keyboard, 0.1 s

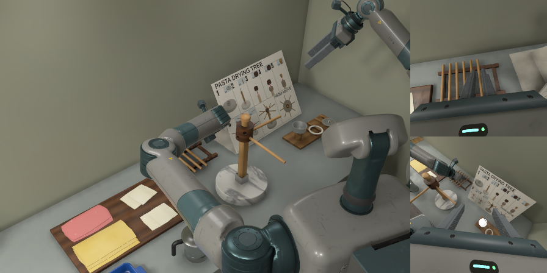R 364 741 1400, -59 79 17, 28 0 96, 85. L -60 1087 1361, -38 80 47, 78 -1 63, 18. Base. Camera 1156, 0 61 79, 100 1 0

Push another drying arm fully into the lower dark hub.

L> a4 f8 w4 q1
